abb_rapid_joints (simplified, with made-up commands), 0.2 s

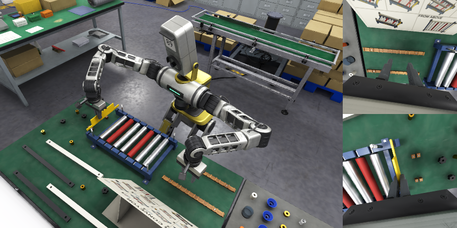R joints 120 51 -114 100 -72 86 36, 450 -254 138, 0 0 -100, 15 -99 0, 5. L joints 131 65 -117 99 -72 97 32, 417 348 188, 0 0 -100, 0 -100 0, 39. Torso joints 292. Base. Camera 818 557 997, -55 -44 -71, -66 75 5
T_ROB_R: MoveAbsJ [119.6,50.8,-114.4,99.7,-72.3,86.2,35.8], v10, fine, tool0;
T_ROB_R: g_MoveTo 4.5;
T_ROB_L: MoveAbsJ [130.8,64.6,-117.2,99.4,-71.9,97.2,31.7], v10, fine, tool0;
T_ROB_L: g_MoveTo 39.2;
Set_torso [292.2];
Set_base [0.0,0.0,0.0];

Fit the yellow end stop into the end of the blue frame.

T_ROB_R: MoveAbsJ [119.6,50.7,-114.4,99.6,-72.2,86.3,35.8], v10, fine, tool0;
T_ROB_R: g_MoveTo 0.1;
T_ROB_L: MoveAbsJ [130.9,65.2,-117.3,99.2,-72.6,97.8,30.9], v40, fine, tool0;
Set_base [0.1,0.0,0.0];
